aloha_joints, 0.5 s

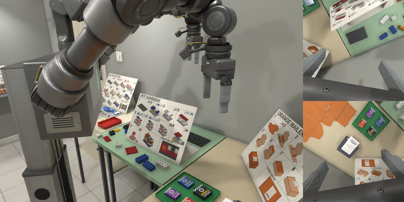R joints 139 33 -123 96 -84 39 143, 511 -313 454, 0 0 -100, 0 100 0, 110. L joints 134 6 -137 59 -84 57 128, 606 217 491, 0 0 -100, 0 100 0, 110. Torso joints 779. Base. Camera 284 -848 652, 9 94 -33, 99 -11 -4
[2.336, 0.098, -2.395, 1.032, -1.458, 0.997, 2.226, 1.00, 2.426, 0.573, -2.153, 1.673, -1.463, 0.681, 2.496, 1.00, 0.779, 0.000, 0.000, 0.000]

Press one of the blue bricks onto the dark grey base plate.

[2.337, 0.099, -2.392, 1.036, -1.459, 0.995, 2.228, 1.00, 2.427, 0.575, -2.152, 1.677, -1.463, 0.680, 2.498, 1.00, 0.779, 0.000, 0.000, 0.306]
